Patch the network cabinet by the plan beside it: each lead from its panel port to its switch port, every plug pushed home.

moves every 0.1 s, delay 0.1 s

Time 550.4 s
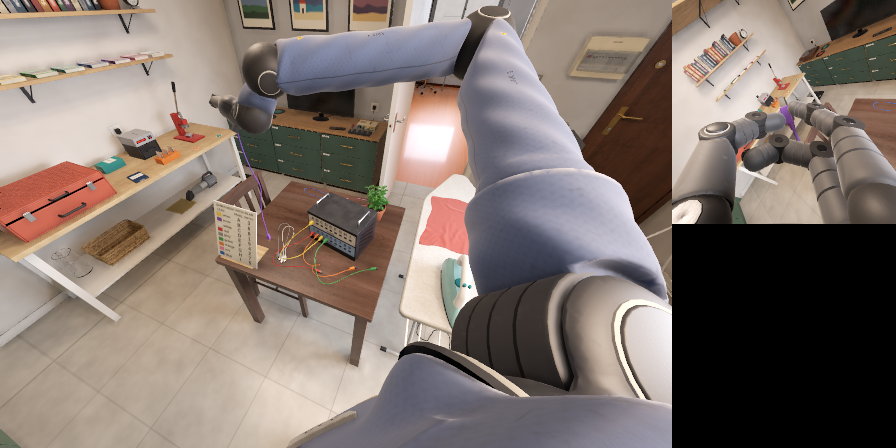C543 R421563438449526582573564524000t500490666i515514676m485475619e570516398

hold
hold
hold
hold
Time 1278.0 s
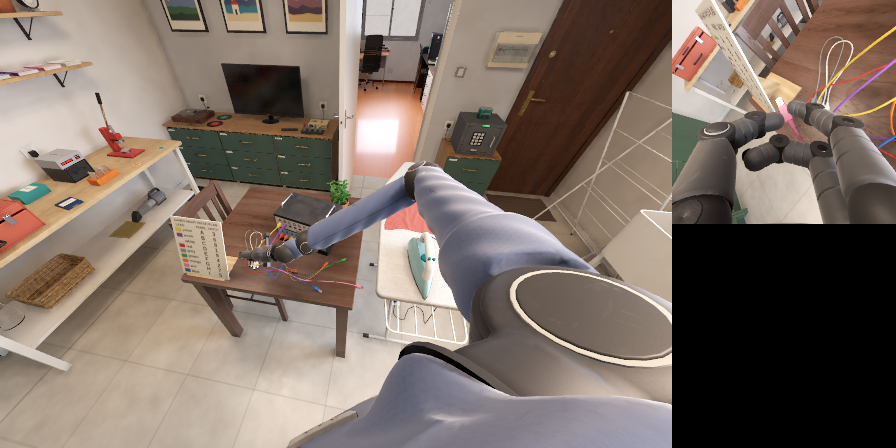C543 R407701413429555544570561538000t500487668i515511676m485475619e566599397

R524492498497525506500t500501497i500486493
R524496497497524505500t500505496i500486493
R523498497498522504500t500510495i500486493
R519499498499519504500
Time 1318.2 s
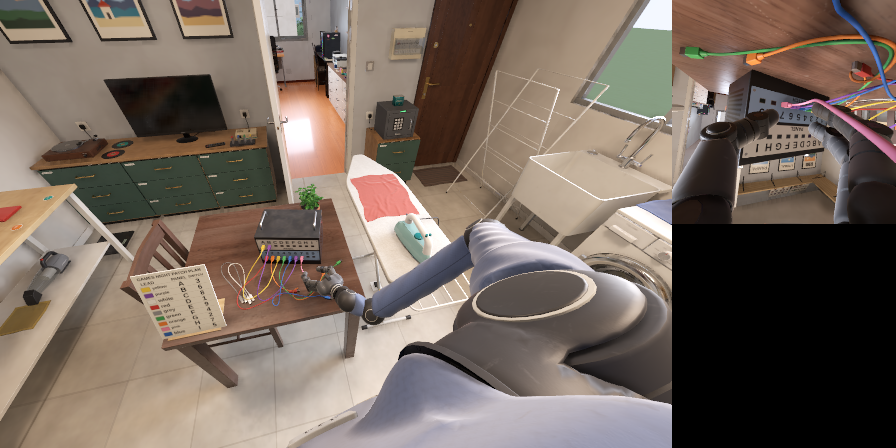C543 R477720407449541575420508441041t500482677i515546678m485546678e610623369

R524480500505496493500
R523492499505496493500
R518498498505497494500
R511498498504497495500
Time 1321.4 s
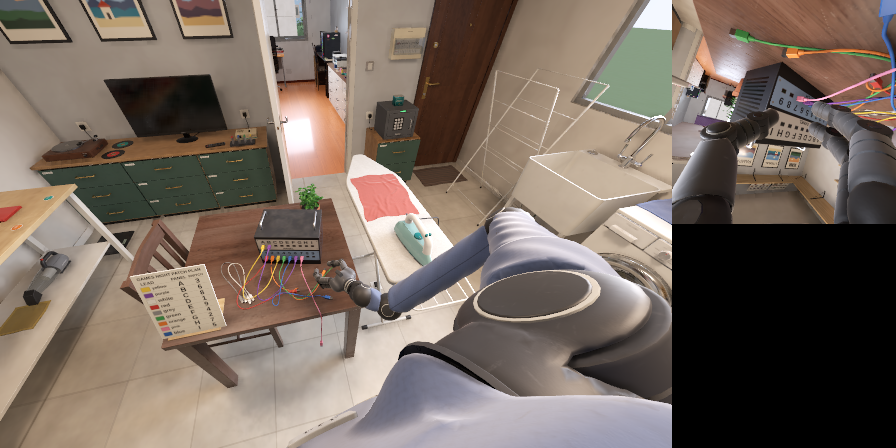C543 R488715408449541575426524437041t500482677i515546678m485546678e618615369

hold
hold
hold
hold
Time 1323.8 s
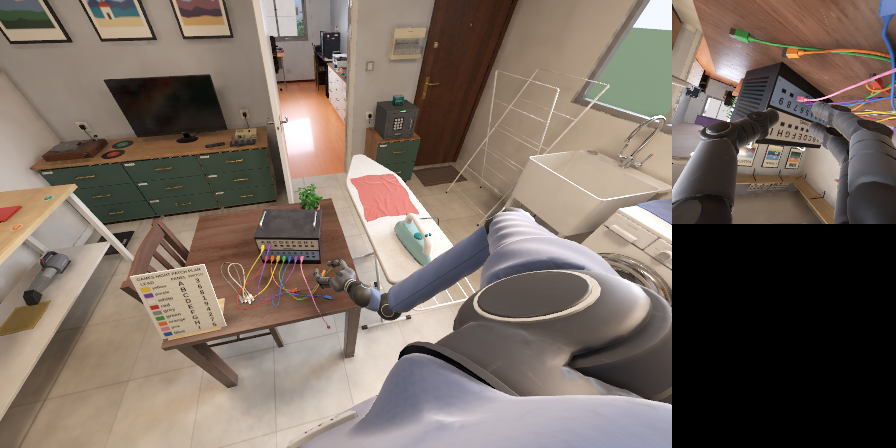C543 R488715408449541575426524437041t500482677i515546678m485546678e618615369

Rt500478503m500484499
Rt500476504m500481497
Rt500475502m500482496
Rt500475500m500482495
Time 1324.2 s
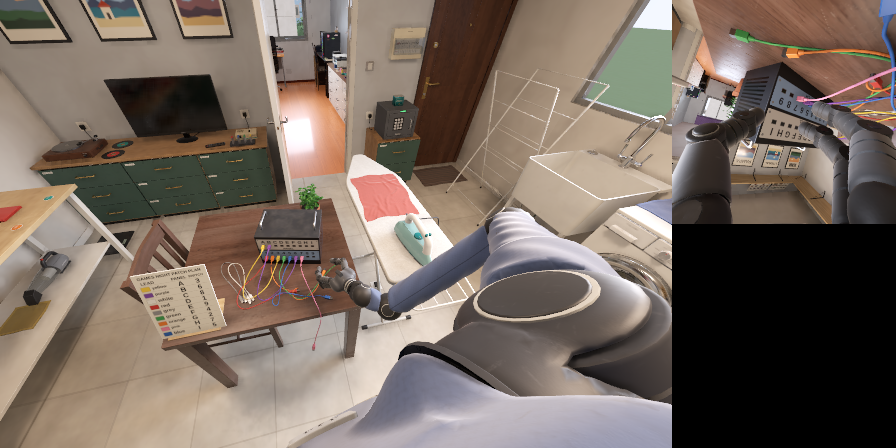C543 R488715408449541575426524437058t500456680i515546678m485526676e618615369

Rt500475499m500482494
Rt500477498m500483493
Rt500482498m500483492
Rt500485498m500484491
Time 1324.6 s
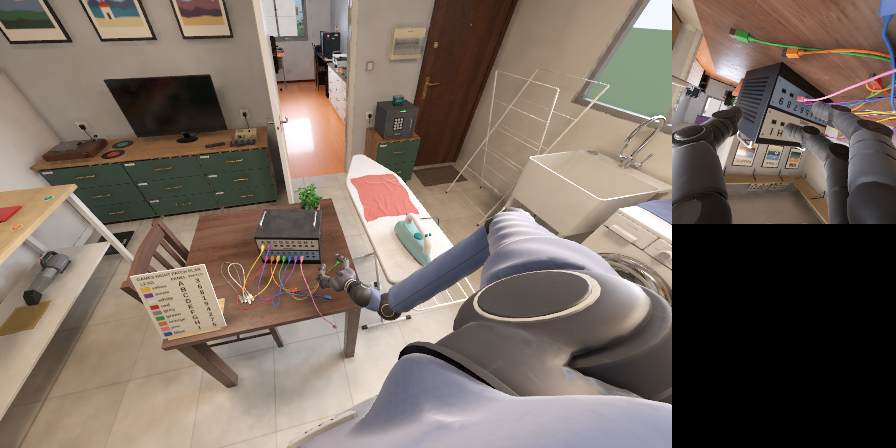C543 R488715408449541575426524437076t500427678i515546678m485505668e618615369

Rt500489498m500485490
Rm500485490
Rm500486489
Rm500487488
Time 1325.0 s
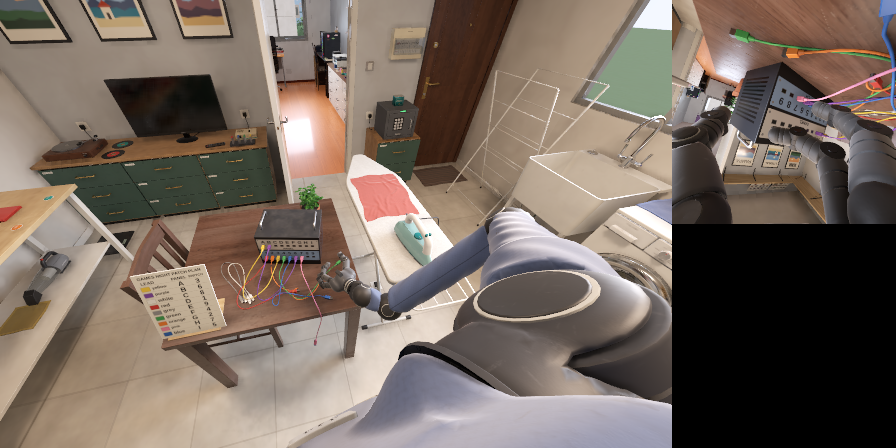C543 R488715408449541575426524437077t500416677i515546678m485487656e618615369

R500493498499500500500m500488488
R501484498497499499500t500501500m500491489
R503473497493498498500t500502500m500495491
R505464495489498497500t500503500m500497493e528449504
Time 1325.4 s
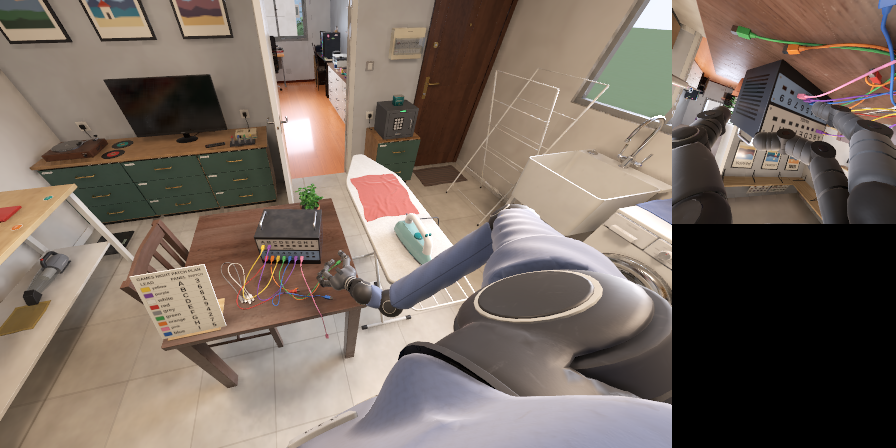C543 R489709407449546573427522435070t500418677i515546678m485475642e622609369

R506465494486497497500m500499494
R505472494484497496500m500499494
R506478494484497496500m500499494
R507479495484497496500m500500494
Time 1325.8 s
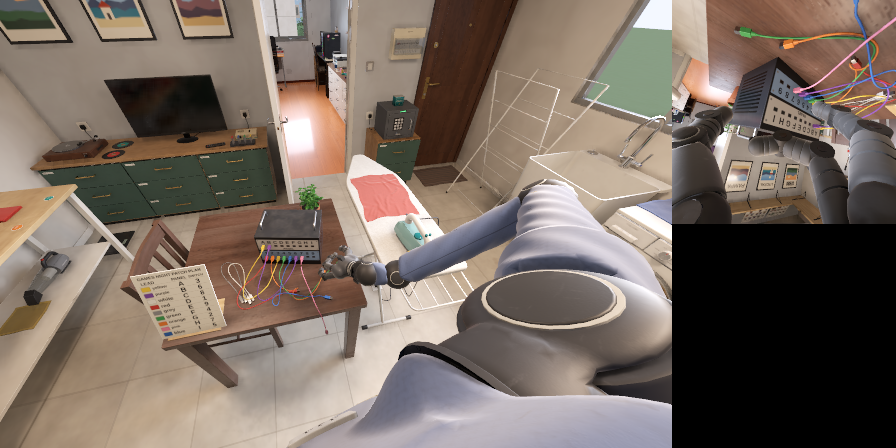C543 R491698405449561560430511430068t500420677i515546678m485474635e632589369

R507479495483497495500m500500494
R507479495483497495500t500501500m500500494
R507480495483498494500m500500494
R507478494481498493500t500502500m500501494
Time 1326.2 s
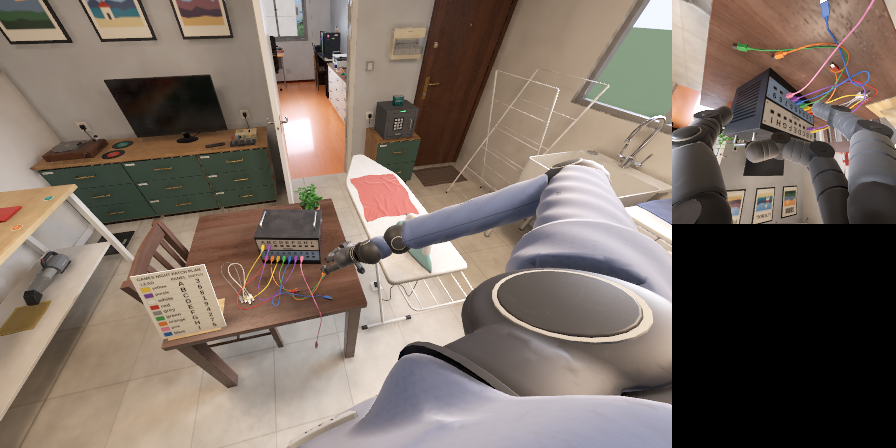C543 R493691403451576543433499426067t500420676i515546678m485473627e637577368

R507475494480498493500t500502500m500501494
R508473494478498492500t500502500m500501494
R509471493475498490500t500502500
R509468493474498488500t500502500e480483520
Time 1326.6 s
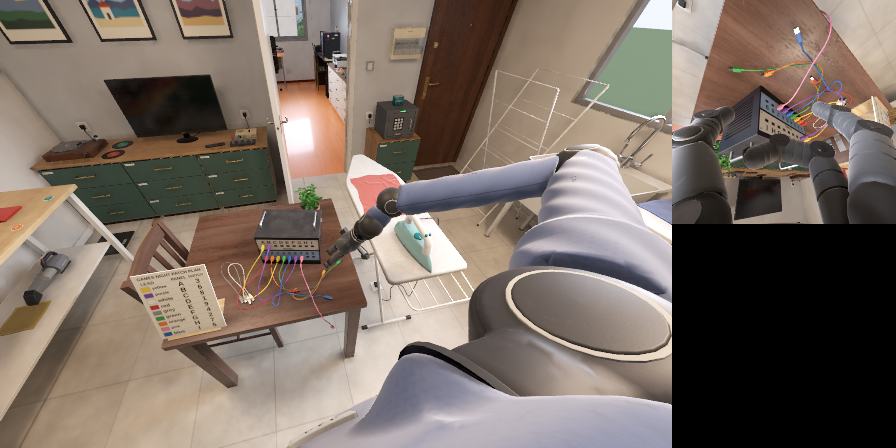C543 R497681399458589517434483427065t500423676i515546678m485475620e635570372

R509467493474498488500m500500499
R509468492476498488500
R508472491481499490500
R506476492486499493500t500501500
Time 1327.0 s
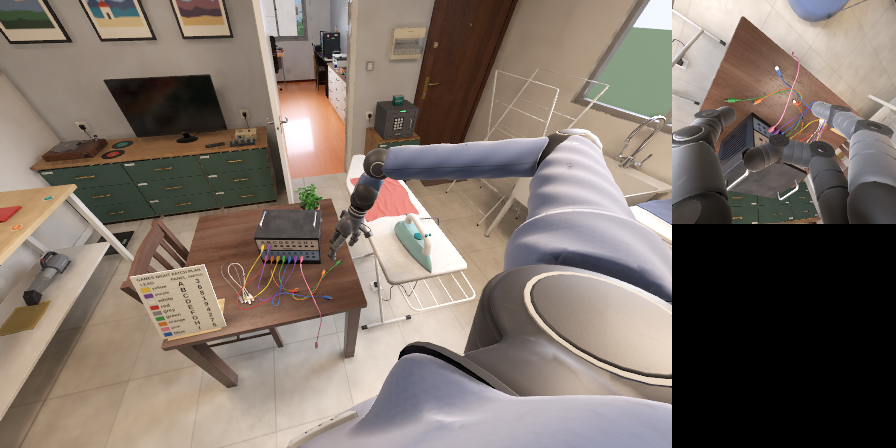C543 R502669396471595487432470433064t500424676i515546678m485475619e628564378

R505484494491499495500t500500499
R502490496494499496500
hold
Rt500501500
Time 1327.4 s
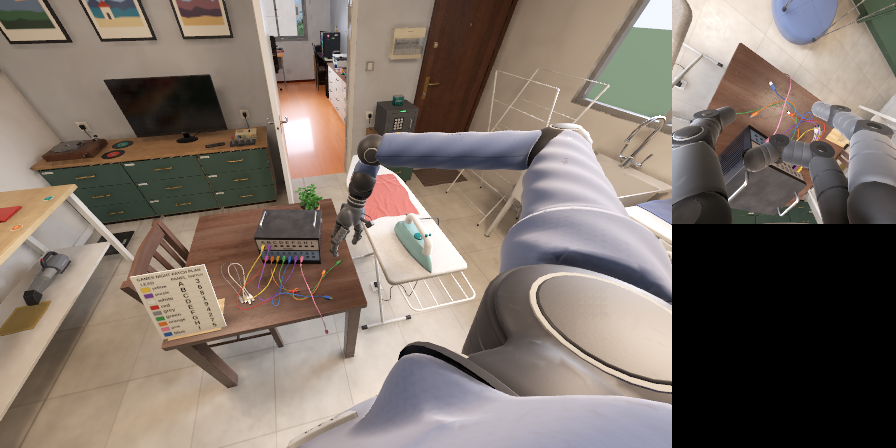C543 R503664394476595478431468435063t500424676i515546678m485475619e624563381

Rt500501500
R500498498
hold
hold
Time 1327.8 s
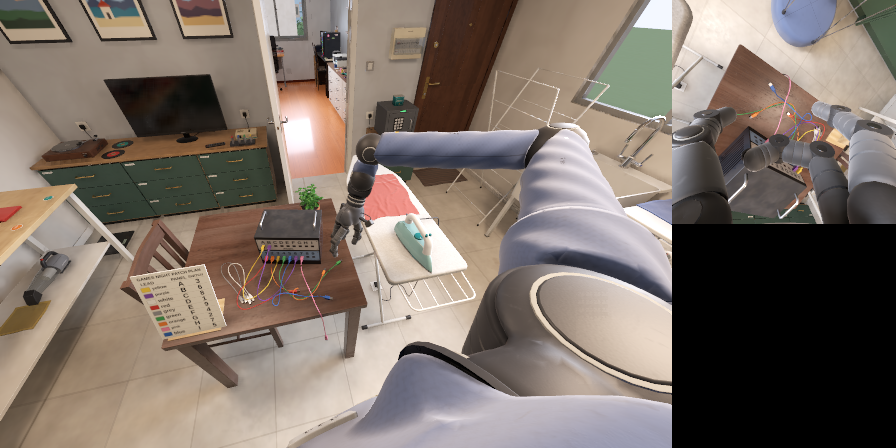C543 R503664394477595478431468435063t500425675i515546678m485475619e624563381

B502501501
B506502505
B513504511
B521506518
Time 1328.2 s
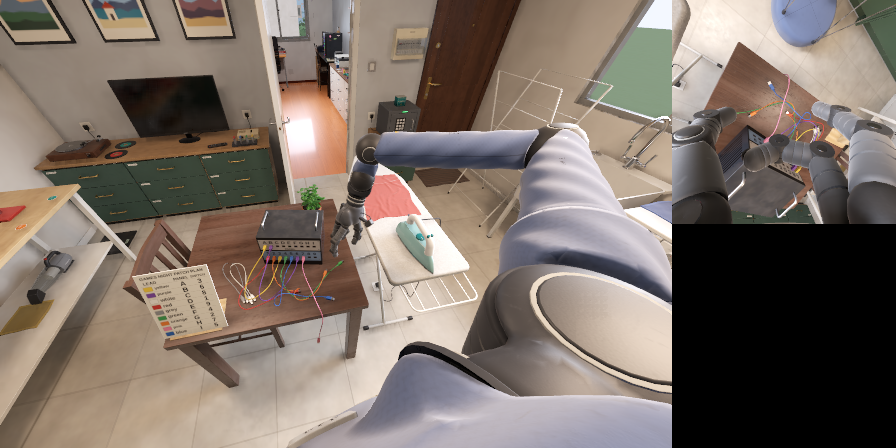C543 R502664395476595478431468435063t500425675i515546678m485475619e622564382

B528508524
Rt500500499 B533510529
B539512533
Rt500501500 B544514538
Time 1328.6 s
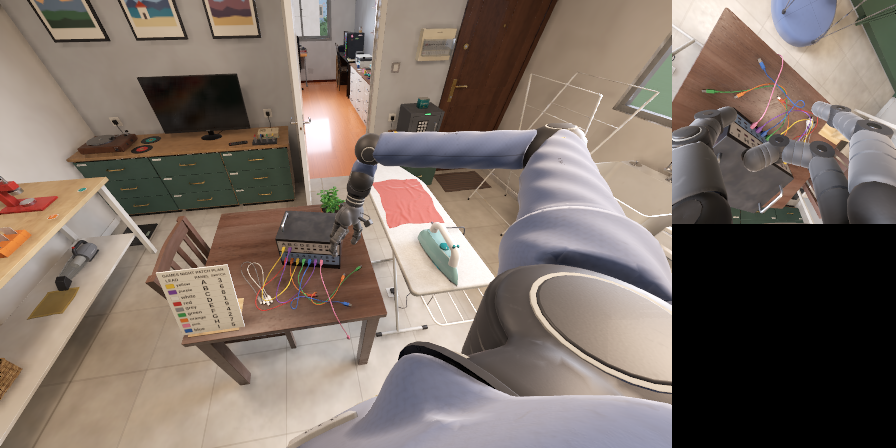C543 R502664395477595478431468435062t500425675i515546678m485475619e622564382

B547515541
B550516543
B552517545
Rt500501500 B553518546
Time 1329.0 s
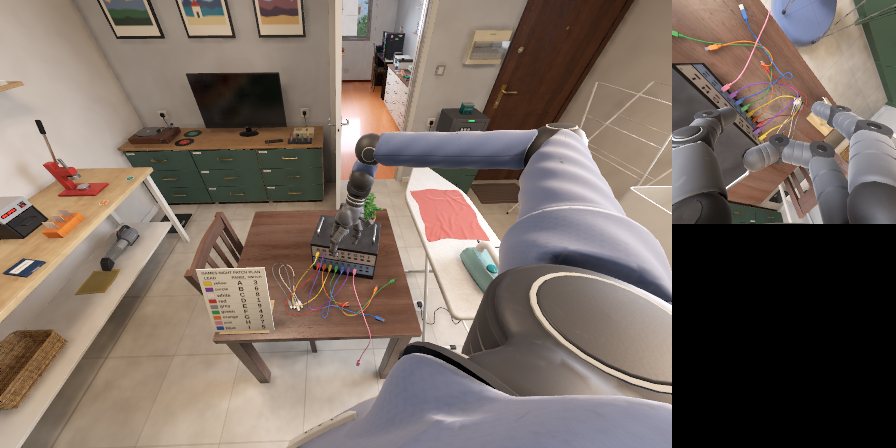C543 R503664394477595478431468435062t500426675i515546678m485475619e623564381

B552517546
Rt500502500 B551516544
B548516542
B545515539
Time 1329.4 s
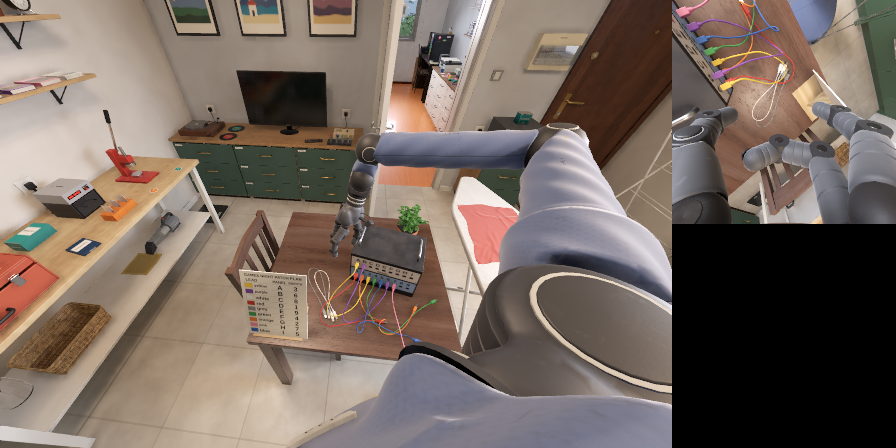C544 R503664394477595478431468435060t500428675i515546678m485475619e624563380

Rt500501500 B541513535
B535511530
Rt500500499 B529509525
B522507520
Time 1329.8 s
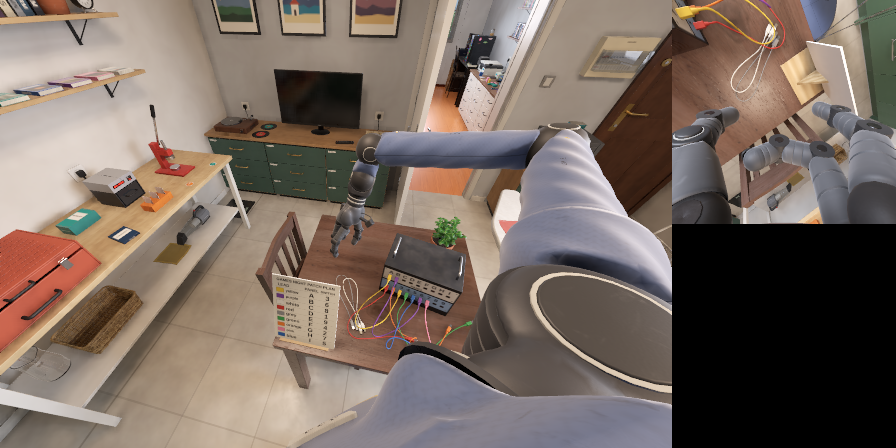C544 R504664394477595478431468435059t500429675i515546678m485475619e625563380

Rt500498500 B515505513
B508502507
hold
hold
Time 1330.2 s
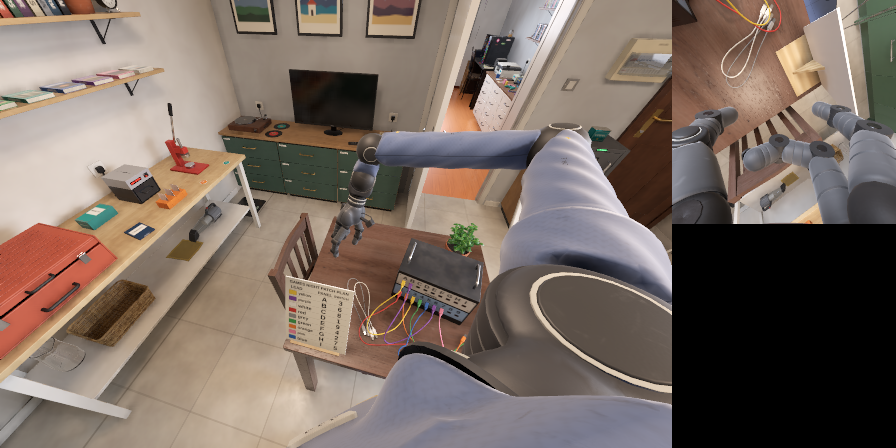C544 R504664394477595478431468435061t500427675i515546678m485475619e625563380

hold
Rt500501500
hold
Rt500501500
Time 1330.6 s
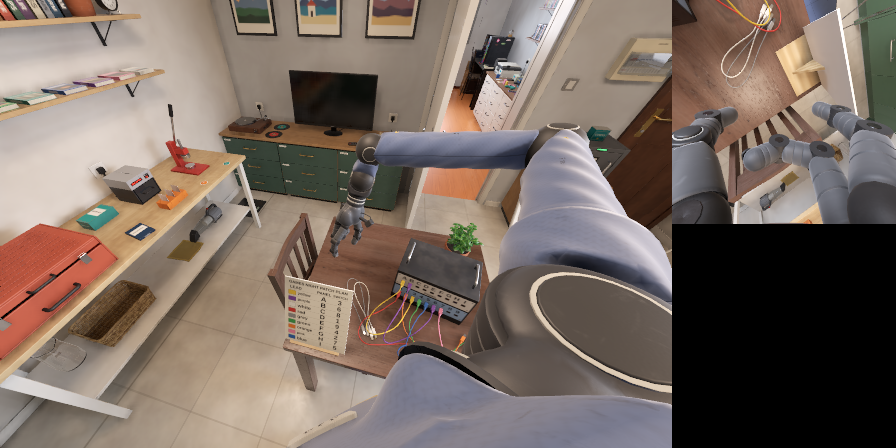C543 R503664394477595478431468435060t500427675i515546678m485475619e624564381

hold
hold
hold
Rt500500499
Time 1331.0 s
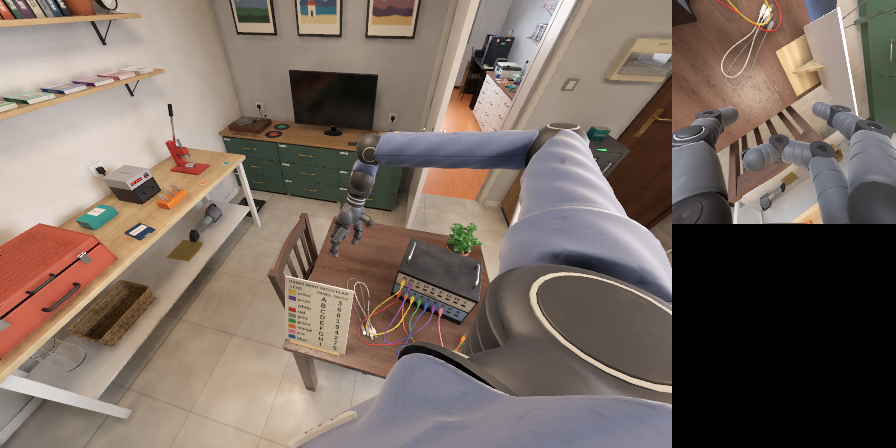C543 R503664394477595478431468435060t500428675i515546678m485475619e624563381

hold
Rt500499500
hold
hold
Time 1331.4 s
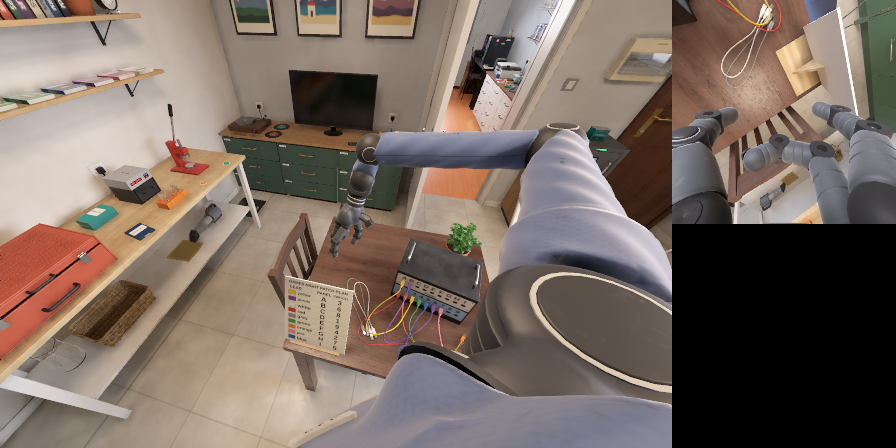C543 R503664394477595478431468435061t500427675i515546678m485475619e624563381

hold
hold
Rt500501500
hold
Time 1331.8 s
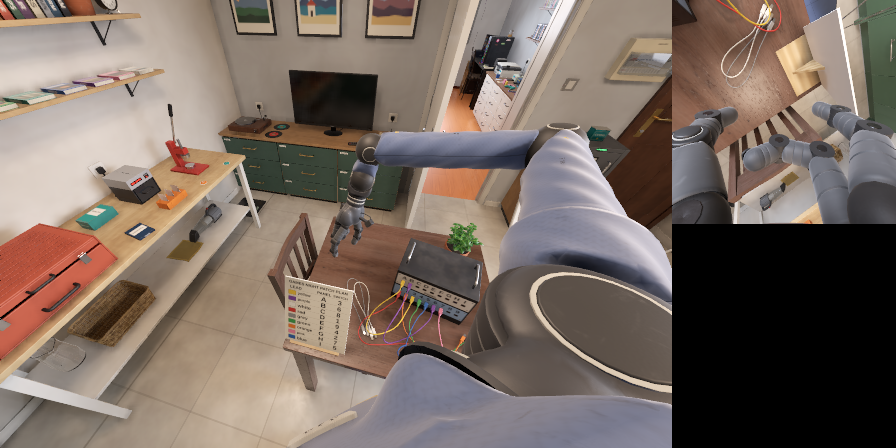C543 R503664394477595478431468435061t500427675i515546678m485475619e624563381

hold
Rt500501500
hold
hold
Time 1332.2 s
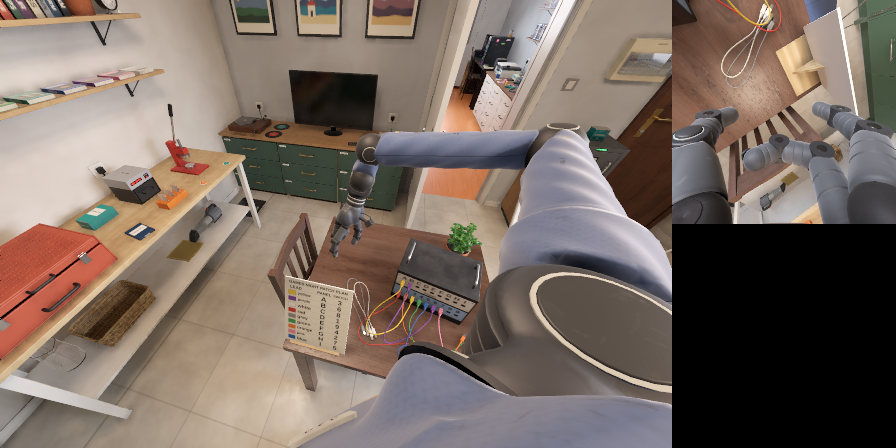C543 R503664394477595478431468435059t500428675i515546678m485475619e624563381

hold
Rt500498500
hold
hold
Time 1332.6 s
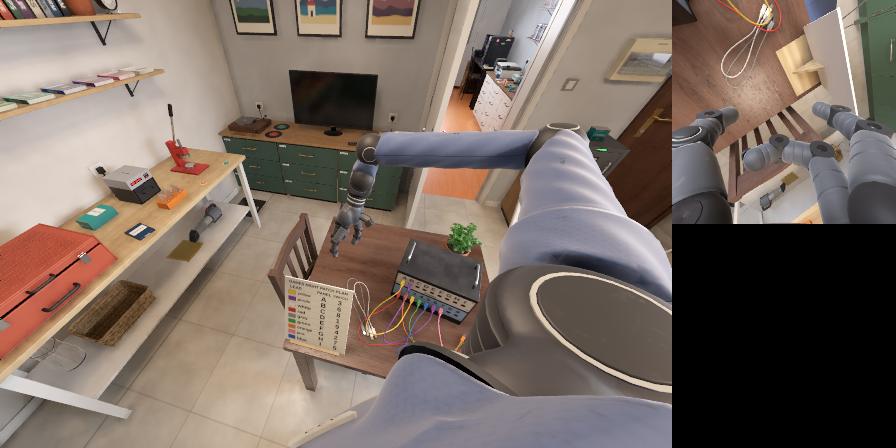C543 R503664394477595478431468435061t500427675i515546678m485475619e624563381

hold
Rt500501500
hold
hold
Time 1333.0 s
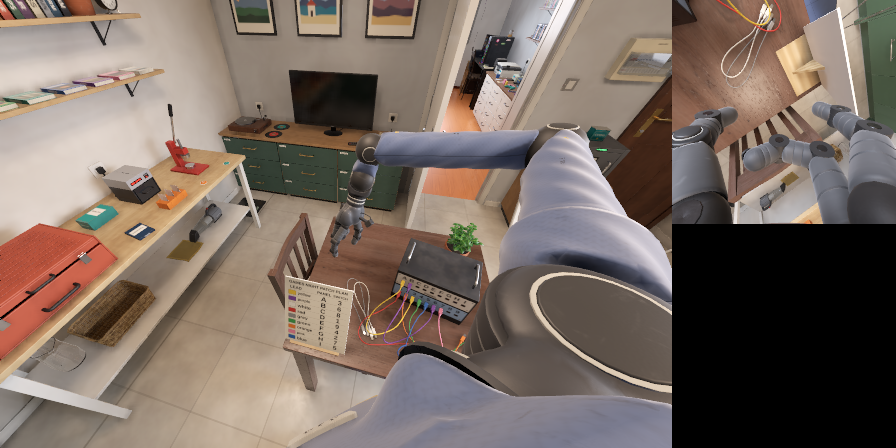C543 R503664394477595478431468435060t500427675i515546678m485475619e624563381

Rt500501500
hold
hold
hold
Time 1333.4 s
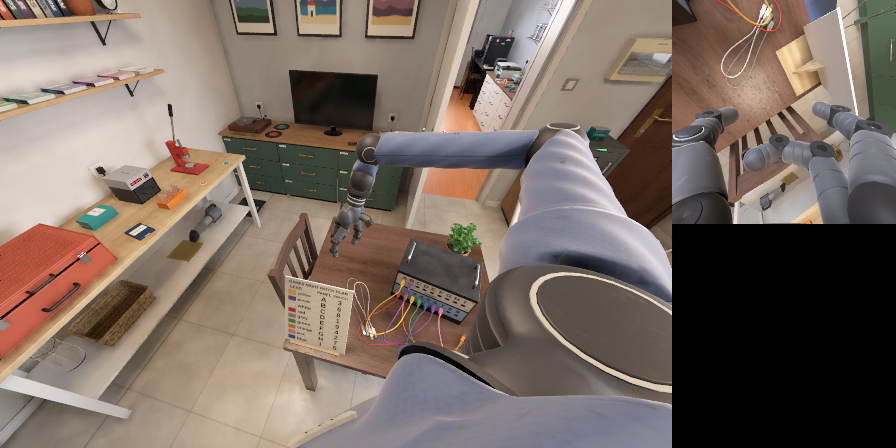C543 R503664394477595478431468435060t500428675i515546678m485475619e624563381

Rt500500499
hold
Rt500498500
R499505499
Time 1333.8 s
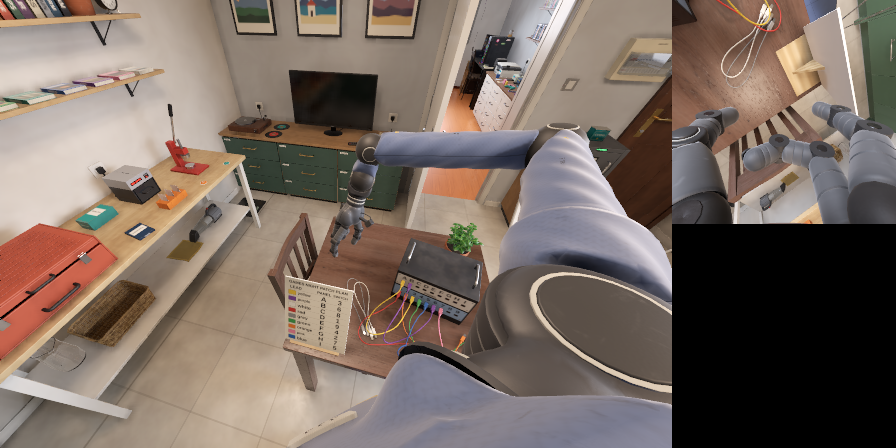C543 R503664394477595478431468435060t500428675i515546678m485475619e624563381

R500515499t500499501
R500528499
R500538500t500501500
R501544500
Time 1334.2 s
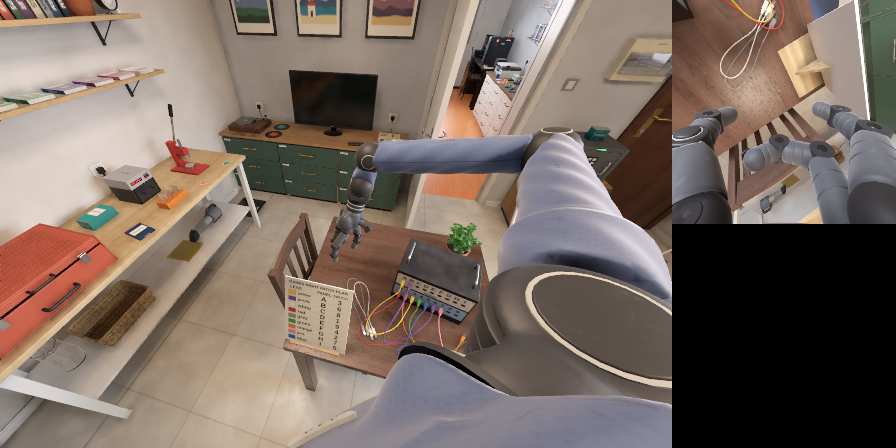C543 R503676395477595477431468435061t500427675i515546678m485475619e622568382

R501545500t500501500
R501545500t500501500e494514502
R501544500
R500544500
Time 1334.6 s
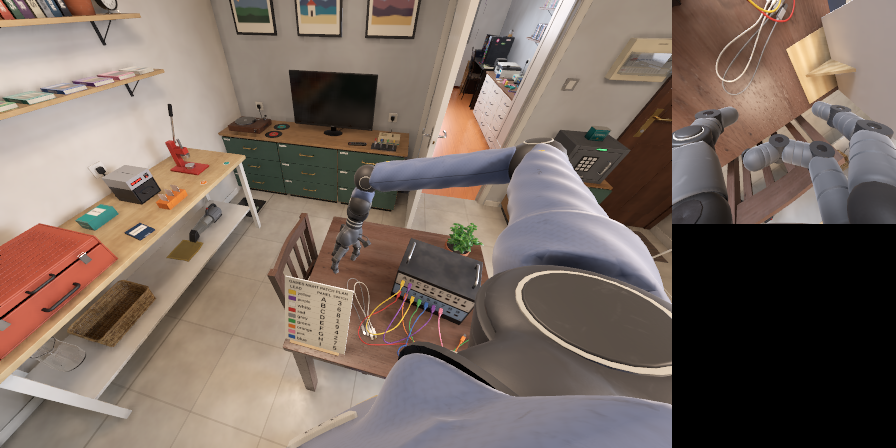C543 R504695395477595477431468435060t500428675i515546678m485475619e619574383

R501545500
R501544500
R501545500
R500542500t500498500e489518502
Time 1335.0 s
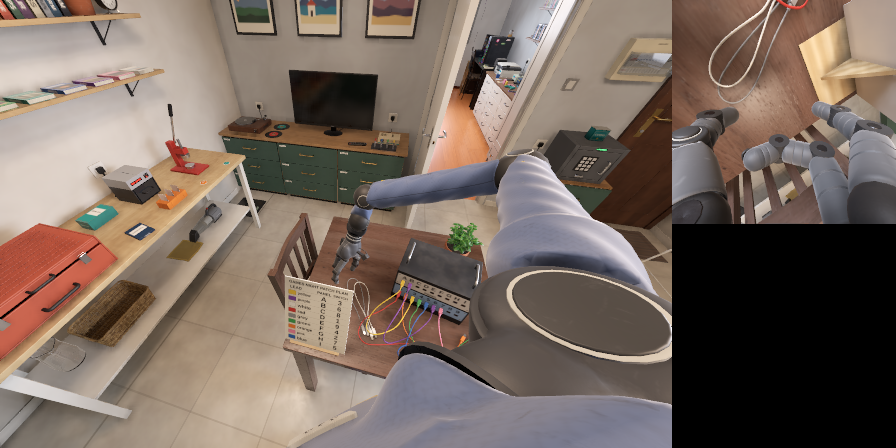C543 R504715396477595477431467435059t500428675i515546678m485475619e614583384

R501536500e490514502
R500526499
R501515499501500500500
R500506499t500501500
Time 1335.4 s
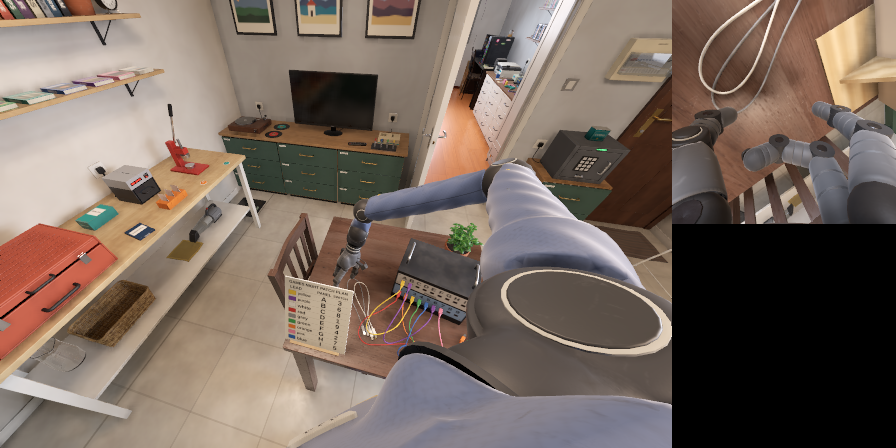C543 R504727396477595477431468435062t500426675i515546678m485475619e611588384

R500502499
Rt500502500
hold
hold
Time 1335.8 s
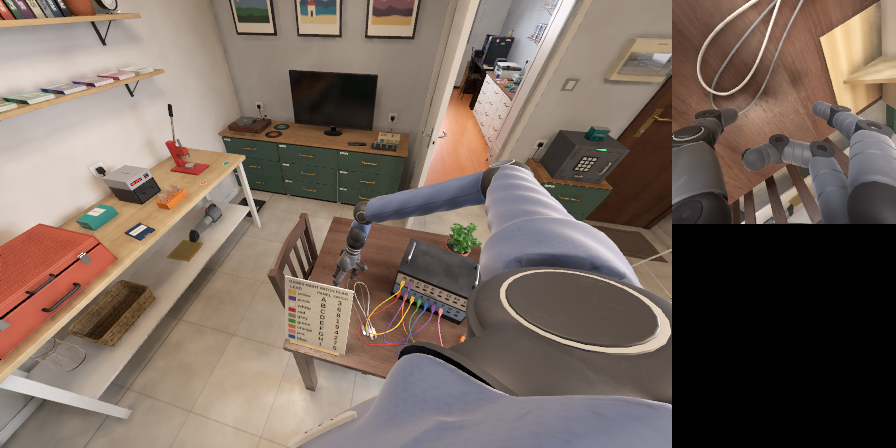C543 R504728396477595478431468435060t500428675i515546678m485475619e611588384

R500499498
Rt500500499
hold
hold
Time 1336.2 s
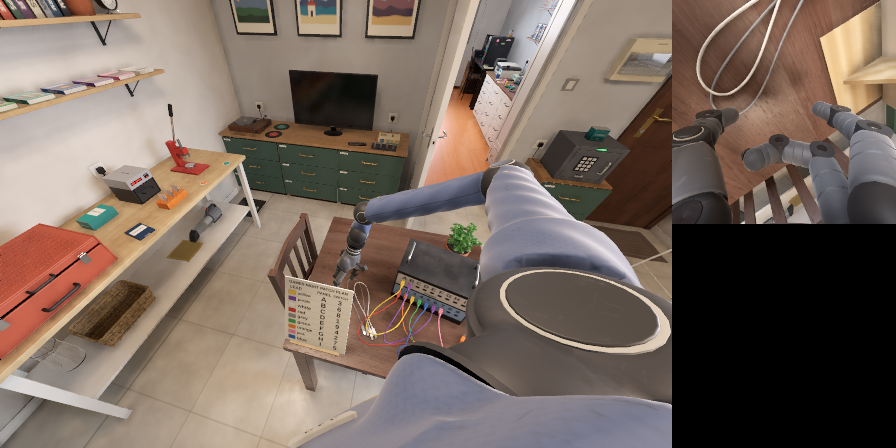C543 R505729396477595478431468435059t500428675i515546678m485475619e611588384

Rt500499501
hold
Rt500499501
hold
R499505499
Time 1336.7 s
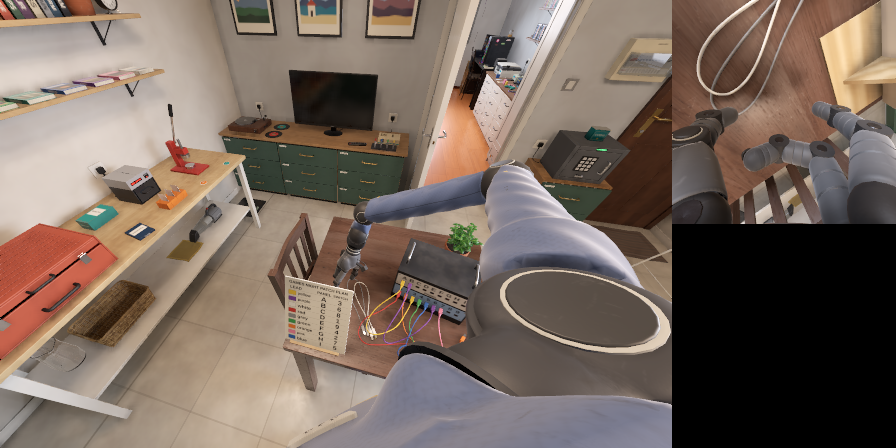C543 R505729396477595478431468435061t500427676i515546678m485475619e611588384

R499513499t500501500
R500515499
R500511499
R500509499
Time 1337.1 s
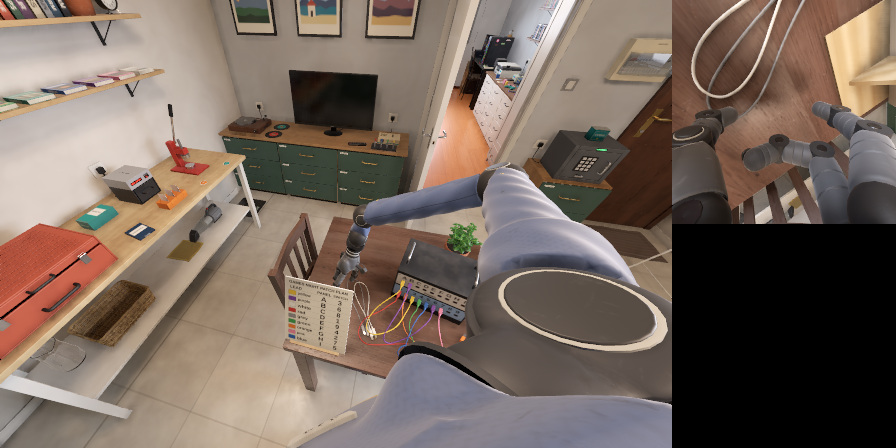C543 R505734396477595477431468435060t500428676i515546678m485475619e609591385

R500508498t500500499
R500505498
hold
Rt500498499
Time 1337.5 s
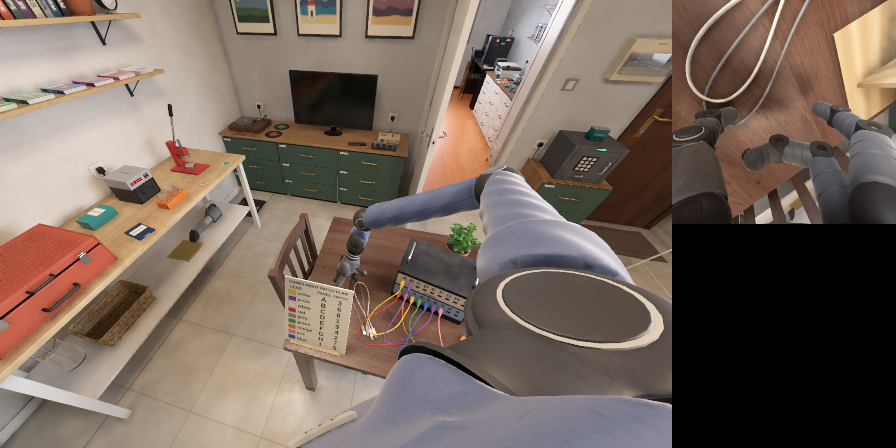C543 R505737396477595478431468435060t500428675i515546678m485475619e608593384

Rt500495498
Rt500495497
Rt500499499
R500498500t500504501
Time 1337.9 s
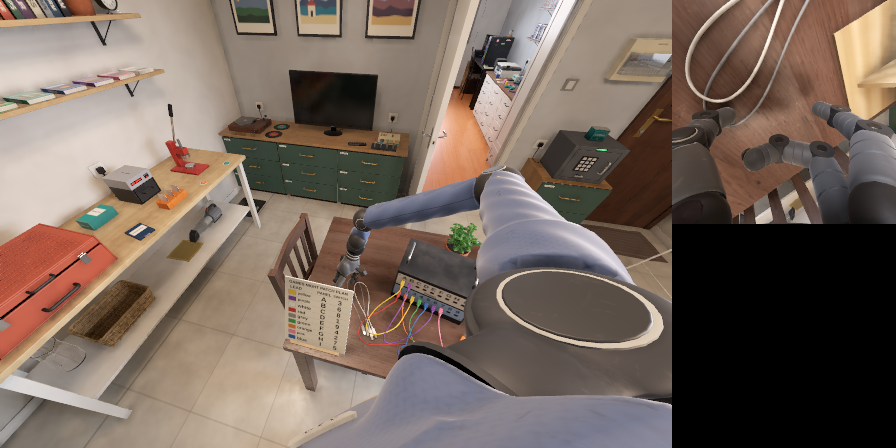C543 R505737396477595478431468435064t500424673i515546678m485475619e608593384

R499498503
R498498508t500504502
R497498515500501500500t500502501
R497498521500503500500
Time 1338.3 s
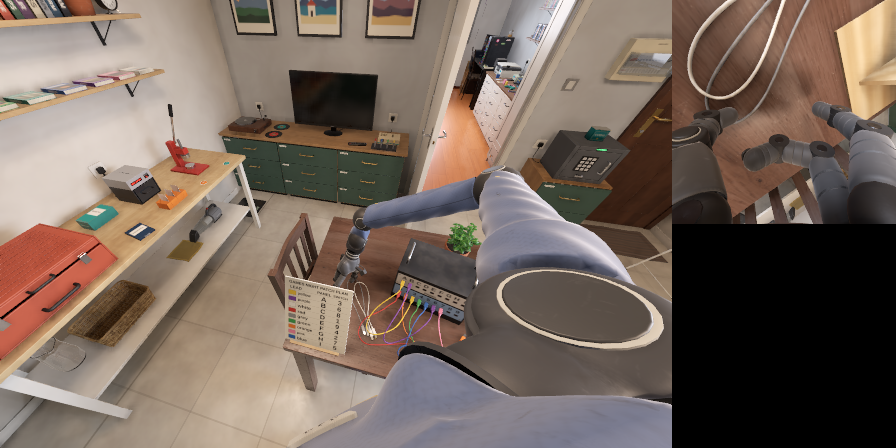C543 R504737399477595478431468435059t500429674i515546678m485475619e607593385

R497499526501504500500t500501500
R496499528501505500500e490500505
R494498529502505500500e488500506
R494498529503506500500e490501505
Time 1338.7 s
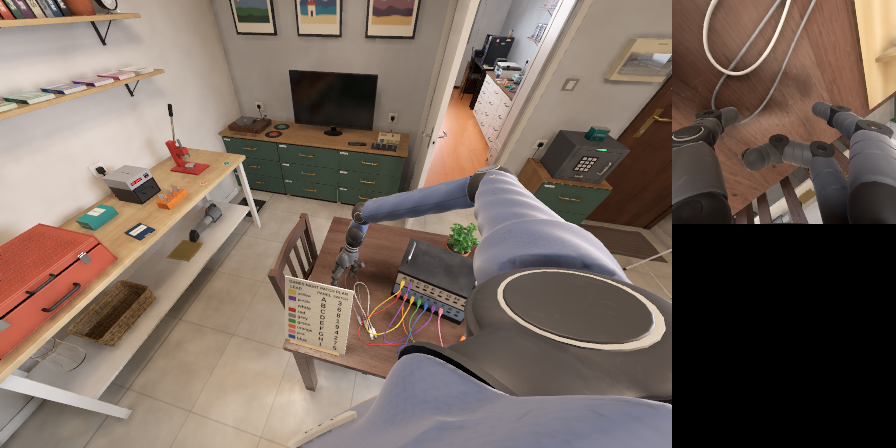C543 R502737411475595480427468439058t500430674i515546678m485475619e603593387

R494499528503506500500
R494499528503505501500
R494498529503505501500
R494498528503506500500
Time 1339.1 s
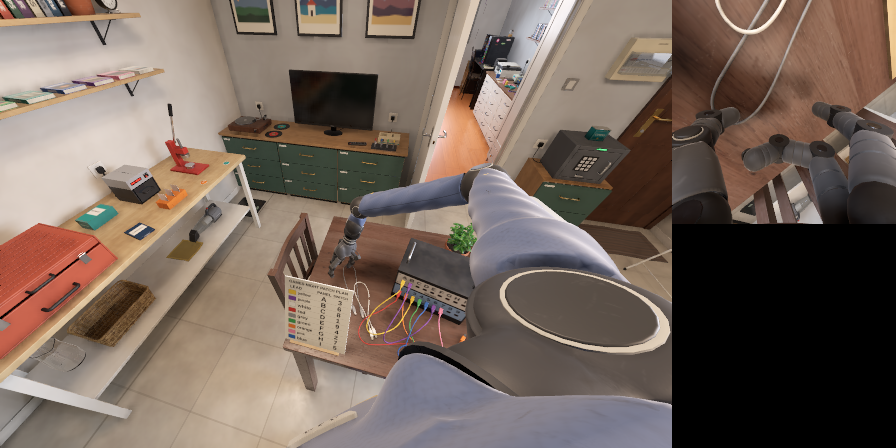C543 R500737423473595485423469444058t500430674i515546678m485475619e599594388

R492498528503506500500
R493499528503505501500
R494499528504505501500
R493499528504505500500
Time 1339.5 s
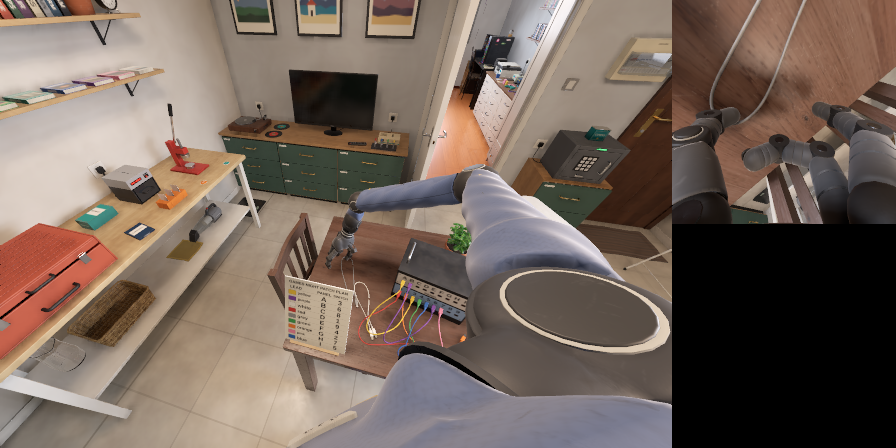C543 R497737436471595490419470449058t500430674i515546678m485475619e595595390

R493498528503505500500e483503505
R494498529503506501500e484502505
R495498529503506501500
R495499528503505501500
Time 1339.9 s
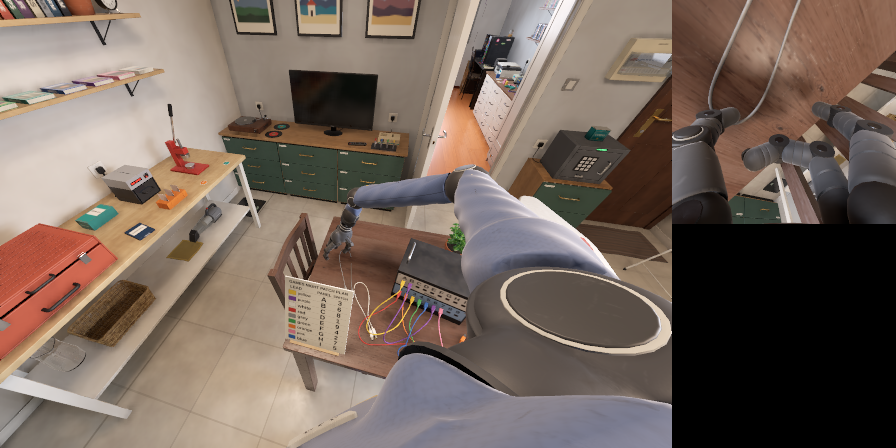C543 R494738449470595496416471455058t500430674i515546678m485475619e589596391

R496498529503505501500
R497498528503505501500
R498498528504505501500t500500499
R499498529504504500500
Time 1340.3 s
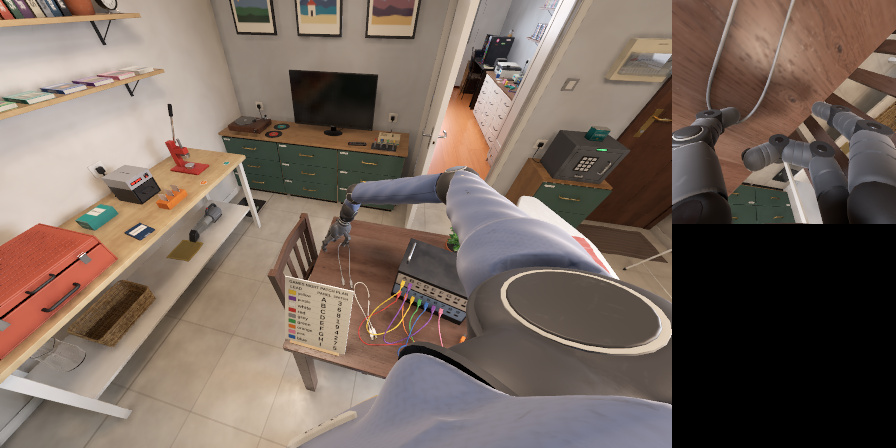C543 R493738462468595501413472460058t500430674i515546678m485475619e584598393

R499498529503504500500
R498498528503505501500
R500498529504505501500
R500498529504505501500
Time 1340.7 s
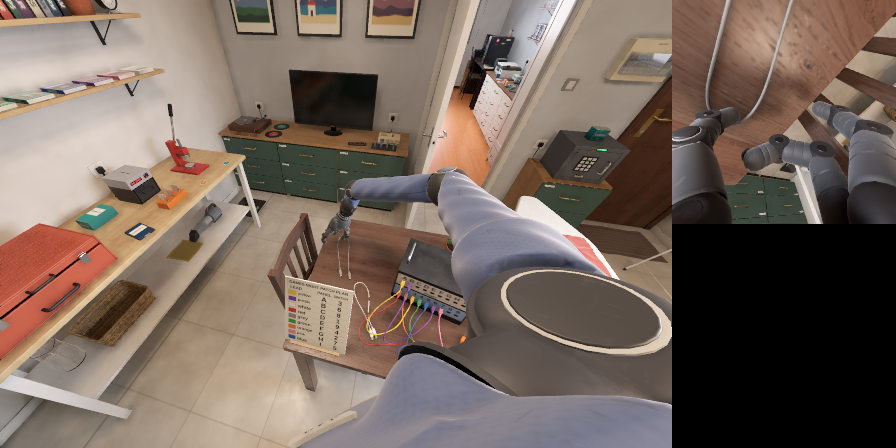C544 R492738475468594507411472464057t500430674i515546678m485475619e578600394

R500497529503505501500
R501498529503505501500
R500498529503505501500
R501498527503505501500
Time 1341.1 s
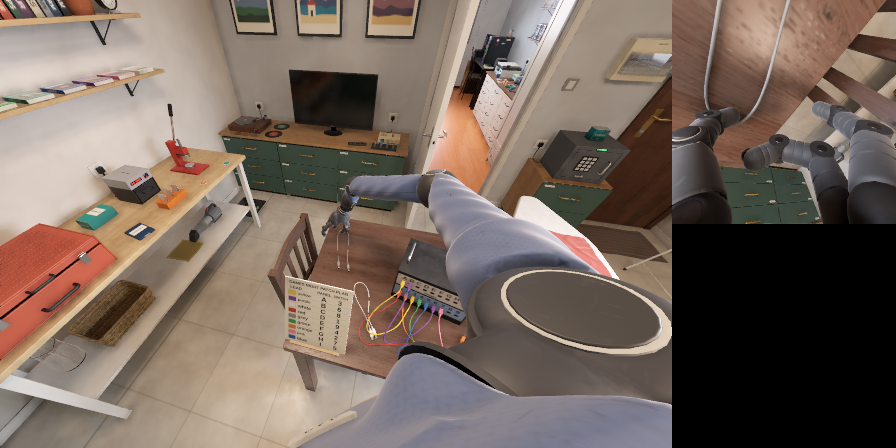C544 R492738488467593513409472469057t500430674i515546678m485475619e569602395

R500497524503504501500
R500497520503504501500t500501500
R499497512
R500495505502502500500t500500501
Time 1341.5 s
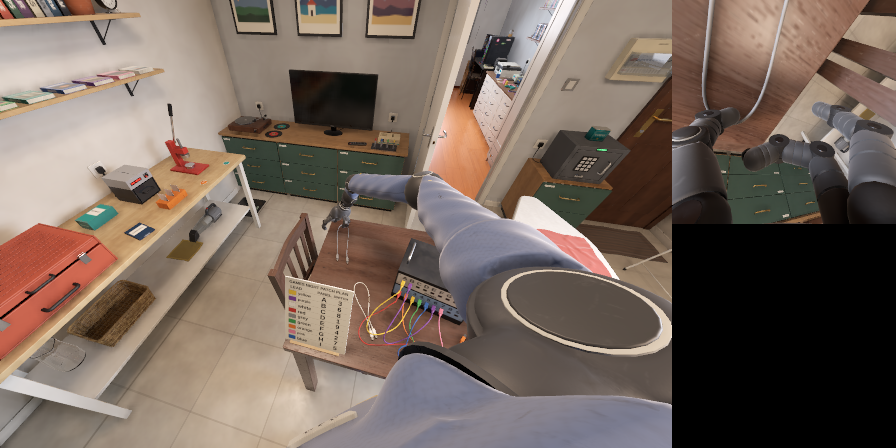C544 R492738499466592517408471474057t500431674i515546678m485475619e563604395

R500490497
R500482492e510491502
R501472492t500499500e515484503
R499469493
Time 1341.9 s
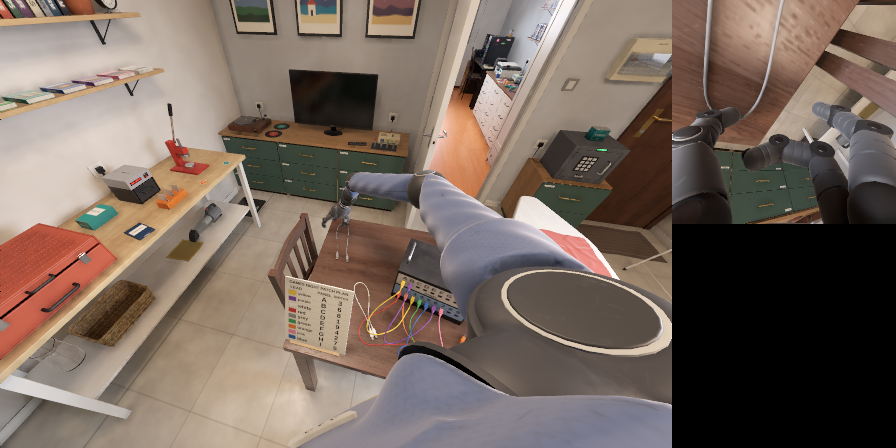C544 R493733498466592519408471474058t500430674i515546678m485475619e570599396

R500480495
R499491498
hold
R499498499
